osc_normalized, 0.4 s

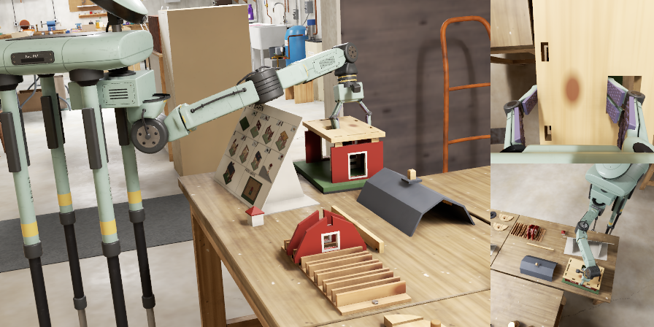R 830 252 156, 7 -23 -97, -95 -31 0, 99. Base. Camera 725 -1805 614, -12 96 -26, 99 11 -7

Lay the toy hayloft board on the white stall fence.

[-0.004, -0.002, -0.050, 0.000, 0.000, 0.000, -0.50, 0.000, 0.000, 0.000]
